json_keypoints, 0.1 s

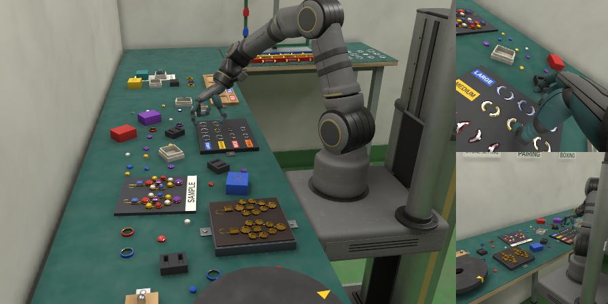R 361 -267 40, -2 31 -95, 100 5 -1, 42, tips 13 3 100, 12 79 100, 6 36 61. Base. Camera 454 860 504, -12 -89 -45, -99 13 0
{"arm": {"points": [364.1, -304.1, 154.1, 330.4, -268.1, 40.4, 392.2, -265.1, 39.9], "thumb": [12.7, 2.9, 100.0], "index": [12.1, 78.6, 100.5], "middle": [5.6, 36.4, 61.3]}, "base": [0.0, 0.0, 0.000]}

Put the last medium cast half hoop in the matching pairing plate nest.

{"arm": {"points": [436.9, -310.7, 170.6, 400.9, -281.4, 55.0, 467.8, -286.0, 52.5], "thumb": [12.7, -1.0, 104.0], "index": [12.0, 81.0, 104.8], "middle": [4.7, 36.4, 62.6]}, "base": [0.0, -0.1, 0.000]}
